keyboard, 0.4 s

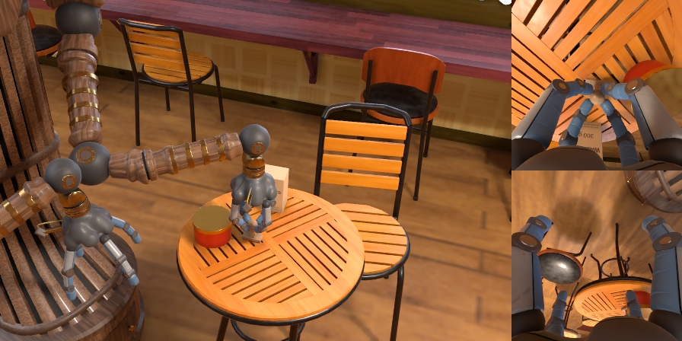R -370 1103 1068, 21 98 -3, 60 -10 79, 195, tips 0 -110 179, 109 0 179, 0 109 179, -109 0 179. L 5 1135 1268, 0 100 -1, -80 -1 -59, 26, tips 0 23 178, 22 0 177, 0 -22 178, -24 0 177. Camera 1841, 1 60 80, 100 -1 0

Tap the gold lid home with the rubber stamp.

L> x19 thumb 0 -19 -18 index -30 0 -26 middle 0 32 -28 ring 31 0 -27
